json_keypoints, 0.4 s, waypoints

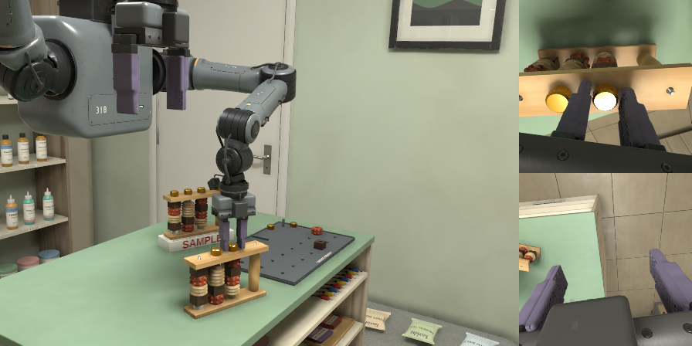R 511 -428 515, 0 0 -100, 0 -100 0, 94. L 390 37 150, 0 0 -100, 61 79 1, 33. Base. Camera 926 -977 563, -41 89 -20, 90 43 4
{"right": {"points": [510.6, -428.1, 634.8, 510.5, -371.1, 514.8, 510.5, -485.1, 514.8]}, "left": {"points": [389.2, 36.0, 270.0, 405.7, 57.4, 150.2, 373.4, 15.9, 149.9]}, "base": [0.0, 0.0, 0.000]}

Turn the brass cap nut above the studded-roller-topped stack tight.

{"right": {"points": [510.7, -428.1, 634.7, 510.7, -371.2, 514.6, 510.6, -485.2, 514.7]}, "left": {"points": [389.3, 35.6, 270.3, 395.8, 43.9, 150.4, 383.5, 28.2, 150.3]}, "base": [0.6, 0.4, 0.000]}
